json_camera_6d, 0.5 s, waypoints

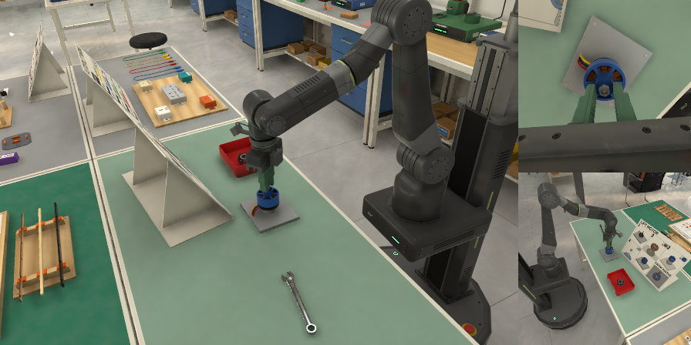R 21 31 1106, 7 82 57, 51 -52 69, 22. Camera 749, -7 -82 -56
{"arm": {"position": [0.021, 0.031, 1.106], "rotation": [-0.858, -0.238, 0.455, 0.508, -0.518, 0.688], "gripper": 0.022}}

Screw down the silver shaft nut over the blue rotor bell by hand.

{"arm": {"position": [0.021, 0.031, 1.106], "rotation": [-0.909, -0.183, 0.374, 0.411, -0.541, 0.734], "gripper": 0.000}}
